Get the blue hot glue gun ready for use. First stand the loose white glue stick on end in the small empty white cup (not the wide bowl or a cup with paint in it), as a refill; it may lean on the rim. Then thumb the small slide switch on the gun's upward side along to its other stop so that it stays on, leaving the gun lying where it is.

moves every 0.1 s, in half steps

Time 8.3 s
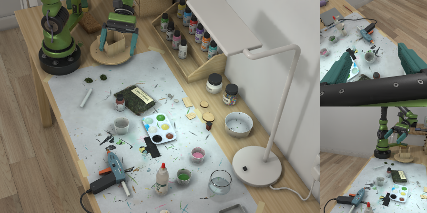C547 R476804595486551415401495514094e415741656

R500500500500500500460
R494508500501500499460
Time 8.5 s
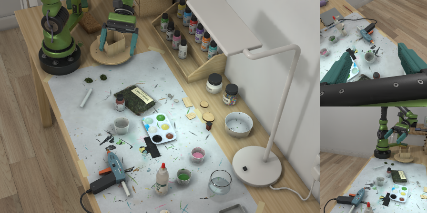C547 R476805595486551415401495514094e415741656

R484522499504500498460
R474538499514500496500
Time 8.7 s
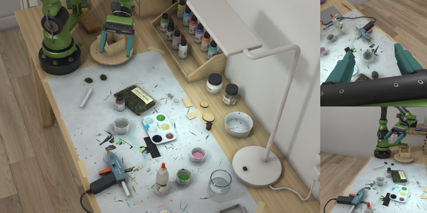C547 R474808595486553416401496514074e415741656

R467554500529502491461
R463560502539502487500
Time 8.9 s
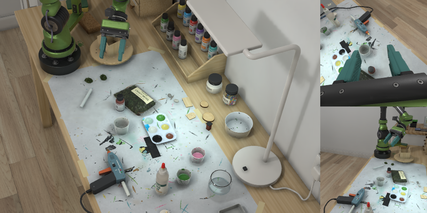C547 R470814595488564424401498514054e412741656

R465558503546502485500
R468554506547504486500
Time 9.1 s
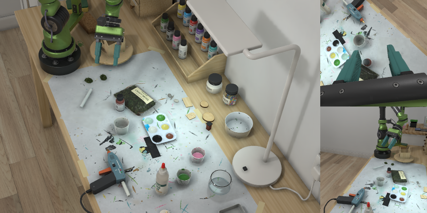C547 R466821595491577437401501515050e407741657

R469552507547504486500
R468552509547504486500
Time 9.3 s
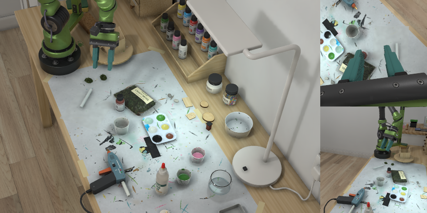C547 R462826596494587452402503517042e405741657

R468552509549504487500
R471552509549506487500
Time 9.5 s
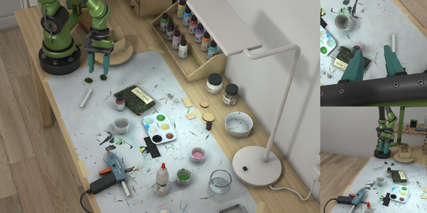C547 R459832597498595469402505520042e404741656

R472552510548506489500
R472550510548504489500
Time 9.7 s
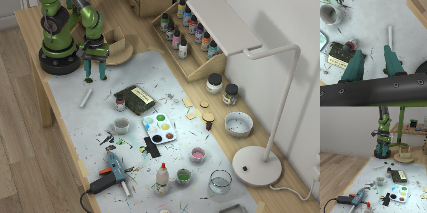C547 R456838598502599487403505523042e407741654

R472550510548504489500
R479540508539504492500
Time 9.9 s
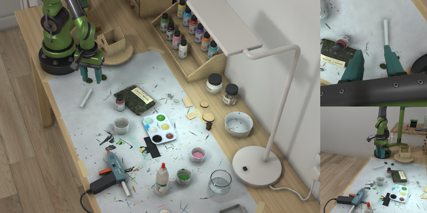C547 R453843599505600504403504526042e414741651

R488526505527502494500
R490518505517502496500
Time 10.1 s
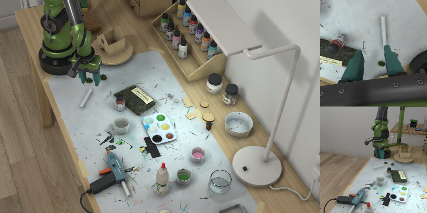C547 R451846599507599513404504527042e420741648

R492516503515502498500
R492516503515500498500
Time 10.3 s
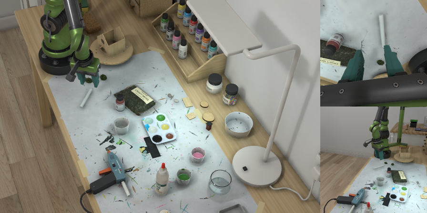C547 R451848600508598518404503528042e424742646

R492516503515502498500e514506467
R490518502515502498500e496506459
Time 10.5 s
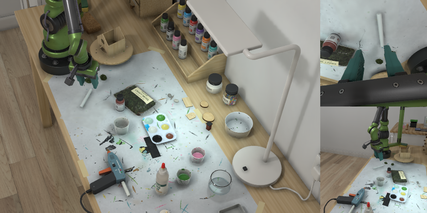C547 R450849600509597524404502529042e426743643

R489522501515502498500e488508454
R489522503513502498500e485508454
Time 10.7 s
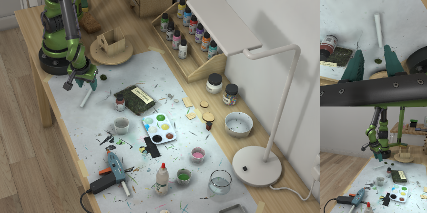C547 R448852600510595530404501529042e425744638

R489522503513502498500e484510458
R490522502513502498500e485512457
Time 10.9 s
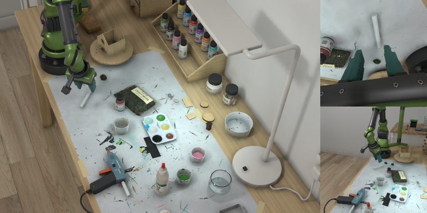C547 R448854601511594533404501530042e423745633

R490522502513500498500e486512458
R489528501e492512464
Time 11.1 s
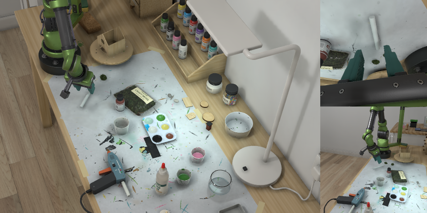C547 R446857601512592538405500530042e422746629

R487530499503500500500e494512471
R492520500
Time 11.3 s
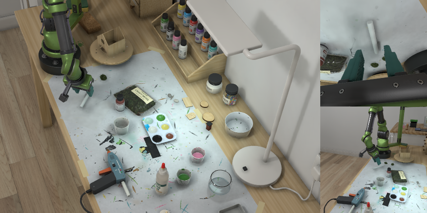C547 R445860601512591539405500530042e421747625

hold
hold
hold
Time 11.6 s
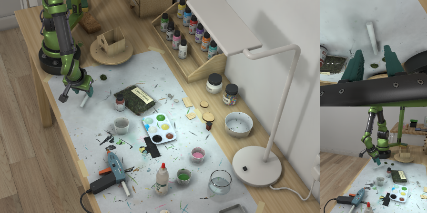C547 R445861601512591539405500530042e421748624

R500512497
R498528496
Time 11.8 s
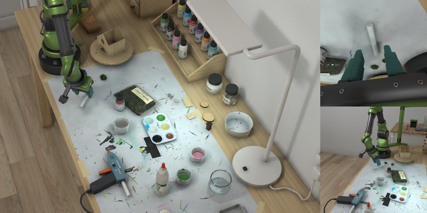C547 R445863600512591539405500530042e421748624

R498536496
R498538496
